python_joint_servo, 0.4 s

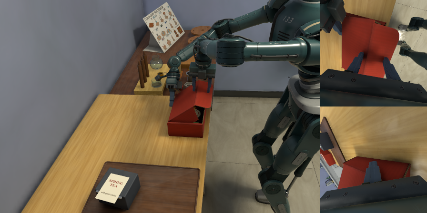R joints 68 15 -91 48 118 -50 19, 588 -13 59, 6 64 -76, -5 -76 -65, 0. L joints 100 18 -112 99 93 -69 -16, 441 29 172, 7 -2 -100, -99 9 -7, 54. Torso joints 458. Base. Camera 432 1156 878, 15 -81 -57, -99 -11 -10
right.servo_j([1.187, 0.270, -1.583, 0.841, 2.062, -0.871, 0.323])
right.gripper.move(0.000)
left.servo_j([1.741, 0.309, -1.946, 1.723, 1.616, -1.200, -0.276])
left.gripper.move(0.054)
torso.move(0.458)
base.move(0.000, 0.000, 0.000)

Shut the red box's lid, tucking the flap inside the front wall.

right.servo_j([1.186, 0.268, -1.583, 0.838, 2.062, -0.872, 0.321])
left.servo_j([1.726, 0.305, -1.989, 1.746, 1.462, -1.128, -0.177])
left.gripper.move(0.065)
